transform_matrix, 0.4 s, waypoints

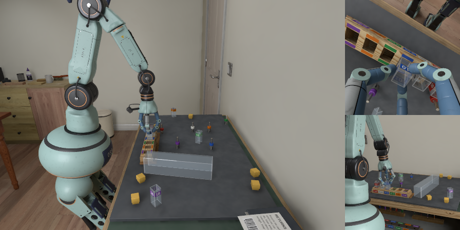R 275 -18 90, 1 -10 -99, 2 99 -10, 25, tips 0 -20 145, 18 10 145, -19 10 146. Base. Camera 392 -961 529, 0 93 -36, 100 0 -2
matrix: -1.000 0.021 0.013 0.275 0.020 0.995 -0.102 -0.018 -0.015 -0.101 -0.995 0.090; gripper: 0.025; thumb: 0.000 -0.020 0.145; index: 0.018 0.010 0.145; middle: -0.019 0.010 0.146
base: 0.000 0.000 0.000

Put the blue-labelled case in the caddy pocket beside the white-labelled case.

matrix: -1.000 0.021 0.013 0.275 0.019 0.995 -0.102 -0.018 -0.015 -0.101 -0.995 0.075; gripper: 0.010; thumb: 0.000 -0.014 0.142; index: 0.007 0.005 0.140; middle: -0.007 0.005 0.140
